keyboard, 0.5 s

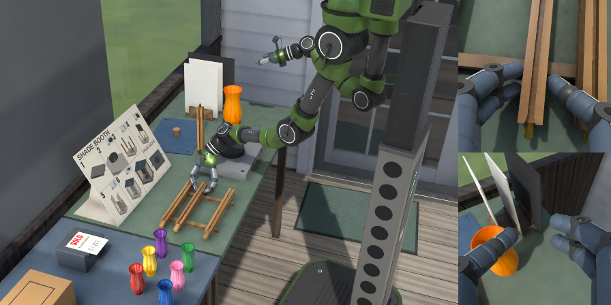R 160 975 2258, -58 47 66, 74 -4 68, 32, tips 0 -25 146, 12 23 146, -12 23 147. L -90 1273 1709, -15 78 -60, -95 4 30, 23, tips 0 20 146, 12 -20 147, -12 -20 147. Base. Camera 2123, 1 54 84, 100 -1 0

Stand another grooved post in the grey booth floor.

L> x22 thumb 0 -26 -13 index 0 20 -9 middle 0 21 -9
